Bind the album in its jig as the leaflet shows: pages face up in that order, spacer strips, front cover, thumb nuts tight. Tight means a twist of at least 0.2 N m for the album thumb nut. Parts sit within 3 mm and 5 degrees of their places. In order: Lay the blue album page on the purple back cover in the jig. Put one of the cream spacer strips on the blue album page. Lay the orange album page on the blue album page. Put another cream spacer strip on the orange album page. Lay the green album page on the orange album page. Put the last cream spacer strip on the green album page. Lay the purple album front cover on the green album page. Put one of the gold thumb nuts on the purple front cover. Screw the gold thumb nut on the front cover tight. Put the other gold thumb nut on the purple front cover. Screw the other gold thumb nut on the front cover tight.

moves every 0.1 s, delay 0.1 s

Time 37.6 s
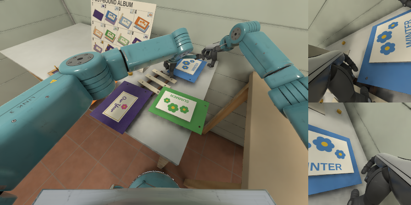C554 R574589384500600500480500598029t516517607i516577607m506544574e595554292 L518588363500600500520500402029t516483607i516423607m506457574e460542300 E500554

R492500499t501509499i501492500 L507501501t501490499i501508500
R494500499t501512500i501488501 L506500501t501487500i501512501
Rt501508500i501488500 Lt501490500i501511501
Rt501498499i500499499 L501500500500501499500t501502499i500500499
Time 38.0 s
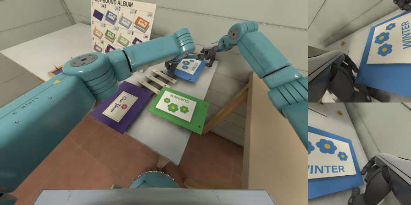C554 R572588384500600500480500598021t516522607i516573608m506544574e595554292 L520589364500600500521500402021t516478607i517427608m506457574e463542299 E500554

Rt501499498i500498497m500500498 L502502500t501500497i500501497m500500498
Rt501502498i501497497m500500497 Lt501500498m500500497
Rm500500497 Lt501496499i500503500m500500497
Rt501505499i501494499m500500497 Li500504500m500500497
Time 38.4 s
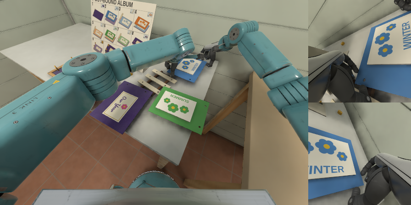C554 R572588384500600500480500598021t516522606i517572607m506544572e595554292 L520589364500600500520500402021t515479606i517428607m506457572e462542300 E500554

Rt501505499m500500497
Rm500500497 Lt501497499m500500497
Rt502506499i501494498m500500497
Rm500500497
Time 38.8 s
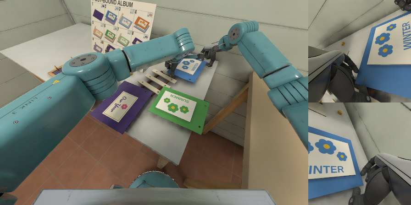C554 R572588384500600500480500598020t515522606i517571607m506544569e595554292 L520589364500600501520501402021t515479607i517428607m506456569e462542300 E500554

Rm500500497
hold
R498500500m500500497 L502500499
R498495499e499495498 L502495499e503493497
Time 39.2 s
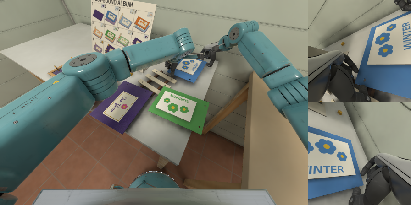C554 R572588384500600500480500598020t515523606i517571608m506544565e595554292 L520588364500600501520501402021t515479607i517428607m506456568e462542300 E500554

R498486499501500500500e497486497 L502486499e505485494
R498476499m500501499e495477496 L502476498e507477490
R497472499e493472497 L502472498e508474489
R497473500e492472498 L502473499e508474489
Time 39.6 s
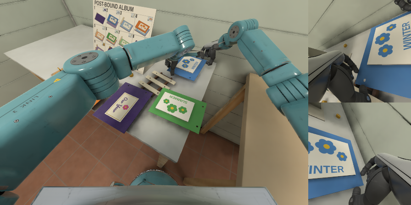C554 R572587387500600500480500598020t515523606i517571608m506544563e594554294 L520587366500600501520501402021t515479607i517428607m506456568e463542300 E500554

R498477500e492475498 L502478500e508477489
R498480500e491477497 L502480500e509479489
R497482500e491476497 L502481500e510479489
R497482501e490476498 L502481499e510479488
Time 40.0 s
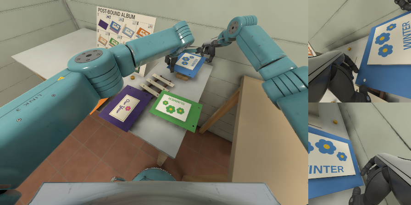C554 R572586391500600500480500598020t515523606i517571608m506545562e590551297 L520586370500600500520500402021t515479607i517428607m506456568e467541300 E500554

R498482501e489475498 L502482499e512479488
R498483501e488474498 L502483500e514478486
R498487501e487474498 L502486500e518479484
Re490484499 Le515487488
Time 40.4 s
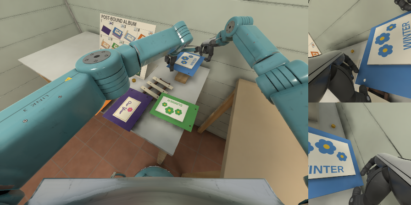C554 R572588395500600500480500598020t515523606i517571608m506545562e584548301 L520588375500600500520500402021t515479607i517428607m506456568e473540298 E500554

L502500500
hold
R498499501500500501500
hold
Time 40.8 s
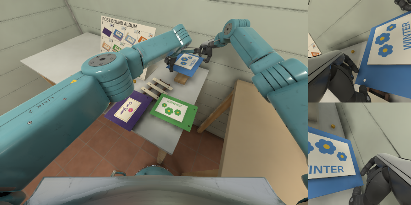C554 R572590396500600500480500598020t515523606i517571608m506545562e583548301 L520590375500600500520500402021t515479607i517428607m506456568e474540297 E500554

hold
R491502496500501500500 L495501499500502500500
R483504490500503500500 L485503496500504500500
R472507482500505500500 L472506492500506500500
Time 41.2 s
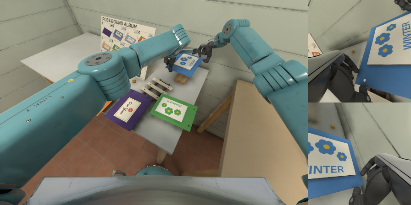C554 R570590395500600500482500598020t515523606i517571608m506545562e584548301 L518590375500600500519501402021t515479607i517428608m506456568e471541299 E500554

R463509476500507500500 L463509489499508500500e435509515
R458511472500509500500 L457510488499509500500e434507510
R456511470500509501500 L455511488499510500500e437507504
R456511470500509501500 L455511488499510500500e441508498
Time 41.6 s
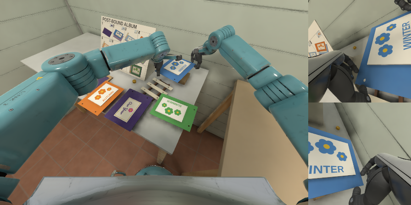C554 R556594385500600500493500600020t515523606i517571608m506545562e590557297 L502594371500600501508501400021t515479607i517428608m506456568e445545305 E500554

R456511471500509501500 L456511488500510500500e445507494
R455511471500509500500 L457511488500510500500
R455512470500509500500 L457511488499510500500
R455511470500509501500 L457511489499509500500
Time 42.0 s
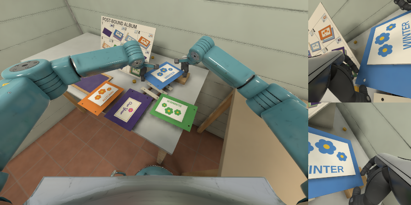C554 R539599373500600501506499600020t515523606i517571608m506545562e588563295 L483599367499600501494501400021t515479607i517428608m506456568e421548303 E500554

R455511471500509501500 L458511488499509500500
R457510473500509500500 L461510489500509500500e461500481
R461509474500508500500 L464509490500509500500
R467507479500507500500 L471507491499507500500
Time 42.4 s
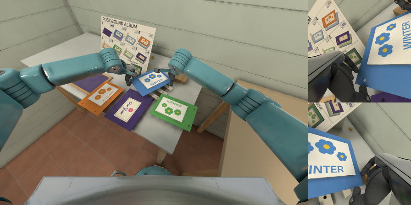C554 R521603361500600501519499598020t515523606i517571608m506545562e579569296 L465604362499600502481502402021t515479607i517428608m506456568e403550296 E500554

R475506484500505500500 L479506493499505500500
R484504490500503500500 L488503496500504499500
L496501498
hold
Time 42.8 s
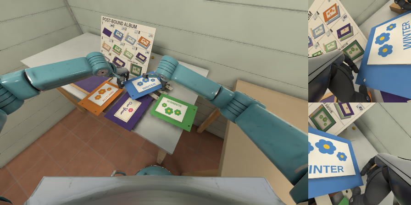C554 R513606355500600501525499597020t515523606i517571608m506545562e571572296 L457606360500600502475501403021t515479607i517428608m506456568e394550290 E500554

hold
B500501500
R498499500 B500503498
B499507496
B498512493
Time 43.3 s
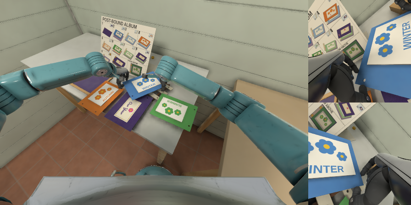C554 R513606355500600501525499597020t515523606i517571608m506545562e570572296 L457606360500600501475501403021t515479607i517428608m506456568e394550290 E500554

B497516490
L501500499500500500500 B497521487
B496525485
B495529482
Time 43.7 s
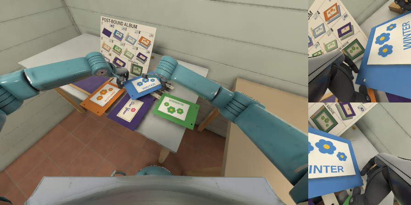C554 R513606355500600501525499597020t515523606i517571608m506545562e570572296 L456606360500600501475501403021t515479607i517428608m506456568e394550290 E500554

B495534480
B495538477
B494541475
B493545473
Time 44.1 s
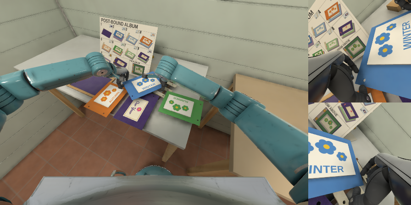C554 R513606355500600501525499597020t515523606i517571608m506545562e570572296 L456606360500600501475501403021t515479607i517428608m506456568e394550290 E500554

B493549470
B493552468
B493555467
B492558465
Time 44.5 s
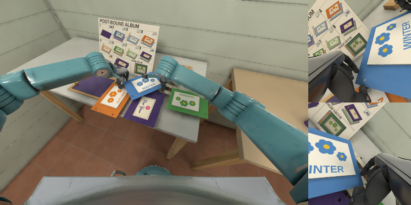C554 R513606355500600501525499597020t515523606i517571608m506545562e568572295 L456606360500600501475501403021t515479607i517428608m506456568e392550291 E500554

B492561463
B492563461
B491565460
B491567459
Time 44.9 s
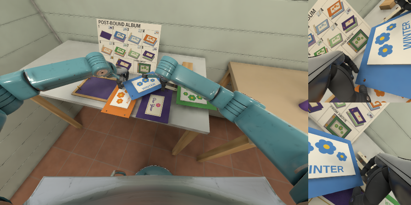C554 R513606355500600501525499597020t515523606i517571608m506545562e568572295 L456606360500600501475501403021t515479607i517428608m506456568e391550291 E500554

B491569458
B491571457
B491572457
B491573457
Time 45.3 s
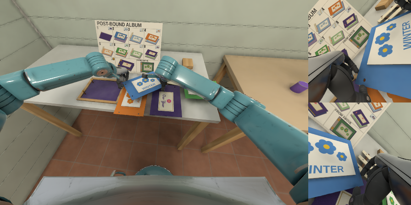C554 R513606355500600501525499597020t515523606i517571608m506545562e570572296 L456606360500600501475501403021t515479607i517428608m506456568e394550290 E500554

B491573456
B491573455
B491573455
B490572456
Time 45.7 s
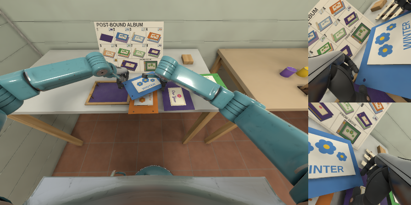C554 R513606355500600501525499597020t515523606i517571608m506545562e570572296 L456606360500600501475501403021t515479607i517428608m506456568e394550290 E500554

B490572457
B491571457
B491570457
B491568458
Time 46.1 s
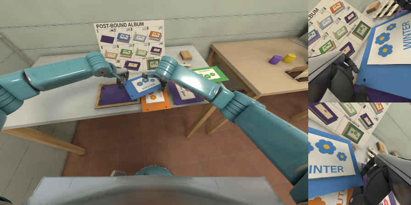C554 R513606355500600501525499597020t515523606i517571608m506545562e570572297 L456606360500600501475501403021t515479607i517428608m506456568e394550290 E500554

B492566460
B492565461
B492563462
B492560464
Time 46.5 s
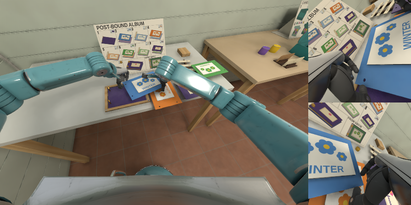C554 R513606355500600501525499597020t515523606i517571608m506545562e568572295 L456606360500600501475501403021t515479607i517428608m506456568e392550291 E500554

B492556466
B492553467
B493550469
B493547472
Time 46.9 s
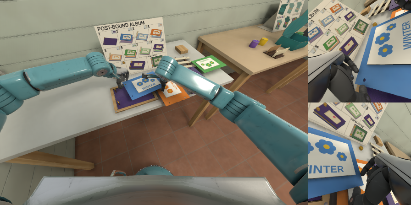C554 R513606355500600501525499597020t515523606i517571608m506545562e570572296 L456606360500600501475501403021t515479607i517428608m506456568e394550290 E500554

B494544474
B494540476
B495536478
B495531480
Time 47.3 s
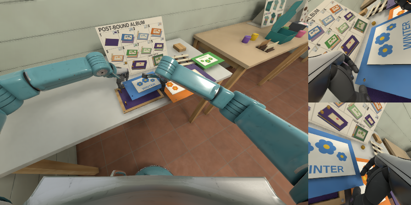C554 R513606355500600501525499597020t515523606i517571608m506545562e569572295 L457606360500600501475501403021t515479607i517429608m506456568e393550290 E500554

B496527483
B496523486
B497519489
B498514492
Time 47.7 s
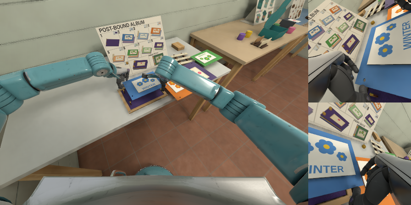C554 R513606355500600501525499597020t515523606i517571608m506545562e570572296 L457606360500600501475501403021t515479607i517429608m506456568e393550290 E500554

B498509494
B499505497
hold
hold
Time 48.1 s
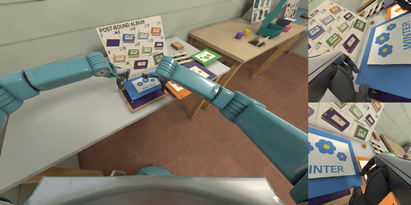C554 R513606355500600501525499597020t515523606i517571608m506545562e570572296 L456606360500600501475501403021t515479607i517429608m506456568e394550290 E500554

hold
hold
L502499499
hold
hold
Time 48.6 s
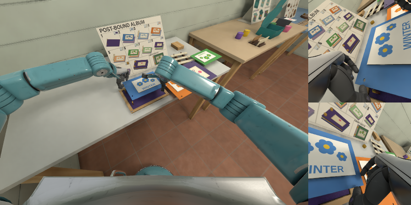C554 R513606355500600501525499597020t515523606i517571608m506545562e570572296 L456606360500600501475501403021t515479607i517429608m506456568e394550290 E500554

R497505497500499500500 L497504495500499500500
R495509495501497500500 L494509490501497500500
R494511495 L495512490
R496511497500498500500i501495499 L498510493500498500500m500499499
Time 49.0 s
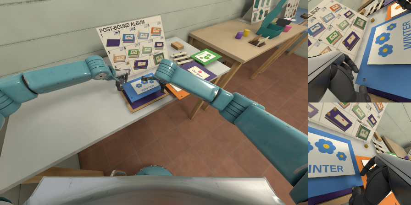C554 R511608354500600502523499597018t515524606i517570607m506545562e570573296 L455608358500600502477502403021t515479607i517429608m506456568e392551288 E500554

R498507499i501495499 L499507496
Ri501494498
R499500500t502506498
hold
hold
